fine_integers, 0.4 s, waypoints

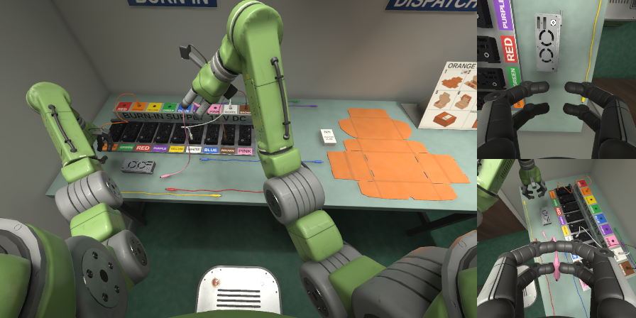R 513 135 369, 21 59 -78, 96 -28 4, 0, tips 18 -5 130, 18 5 130, -18 10 129, -18 -10 129. L 513 517 126, 0 0 -100, -100 1 0, 21, tips 19 18 131, 18 -18 130, -18 -18 130, -18 18 130. Base. Camera 106 5 708, 57 1 -82, 2 -100 0
51276,13543,36923,-21183,-16083,-7805,0,1815,-547,12989,1842,492,13005,-1842,992,12913,-1842,-990,12920,51319,51707,12591,22109,-22305,35,2053,1864,1846,13069,1842,-1807,13029,-1842,-1805,13029,-1842,1834,13026,0,0,0

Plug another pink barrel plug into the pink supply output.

50995,2913,28448,-21694,-17912,-5748,0,1843,1198,11550,1842,-2202,10700,-1842,-1545,10933,-1842,1546,10943,51285,49907,12264,22114,-22306,31,2046,1808,1860,13072,1842,-1786,13004,-1842,-1792,13032,-1842,1809,13014,17,2,1
